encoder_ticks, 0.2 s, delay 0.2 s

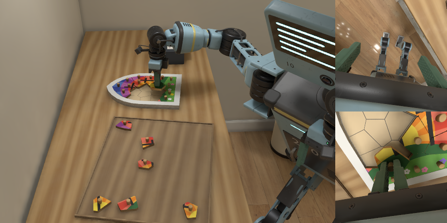R joints 124 124 -84 95 -90 97 23, 165 -719 73, 1 0 -100, -79 -61 -1, 11. L joints 140 27 -60 114 -57 115 -81, 349 107 290, 0 0 -100, 0 -100 0, 110. Torso joints 331. Base. Camera 1004 322 915, -52 -61 -60, -76 66 -1
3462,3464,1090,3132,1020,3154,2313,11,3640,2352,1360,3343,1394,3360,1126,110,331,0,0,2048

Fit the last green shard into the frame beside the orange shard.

3461,3475,1057,3122,1016,3120,2342,6,3639,2352,1360,3344,1394,3360,1126,110,331,0,0,2048
